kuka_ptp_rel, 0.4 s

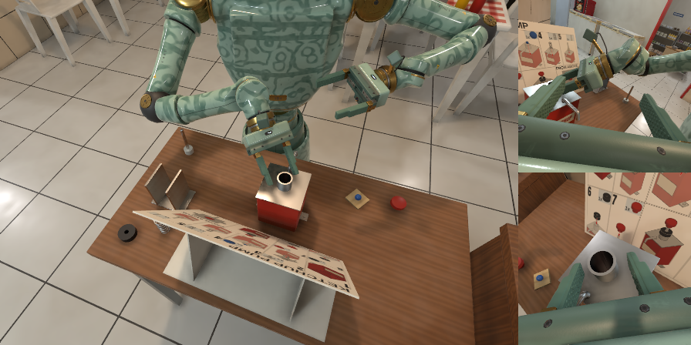R joints 61 23 -67 120 45 -93 -98, 527 8 165, 70 38 -60, 46 -89 -3, 60. L joints 21 77 -26 143 135 -18 127, 377 121 280, 33 -94 -10, -94 -34 6, 102. Torso joints 264. Camera 923 -18 732, -58 -4 -81, -4 100 -2

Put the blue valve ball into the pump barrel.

R: PTP_REL {A1 0.50, A2 4.55, A3 9.13, A4 5.03, A5 16.53, A6 -15.14, A7 15.87}
R: GRIP(55.5)
L: PTP_REL {A1 1.35, A2 2.23, A3 -2.83, A4 0.18, A5 -25.99, A6 1.67, A7 -15.45}
L: GRIP(89.5)
